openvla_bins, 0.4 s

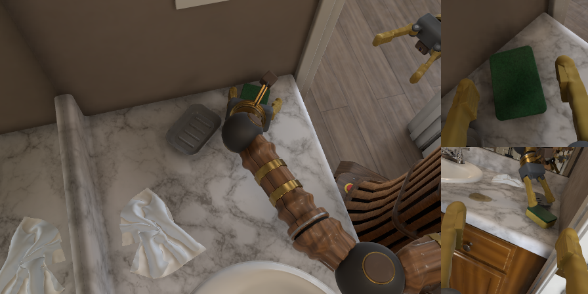R 376 -190 872, -84 52 -18, -55 -76 34, 100. L 75 -103 901, 18 -38 91, 96 25 -9, 86. Camera 841, 3 -42 -91

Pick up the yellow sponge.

128 128 128 128 128 128 255 129 126 152 128 128 128 221
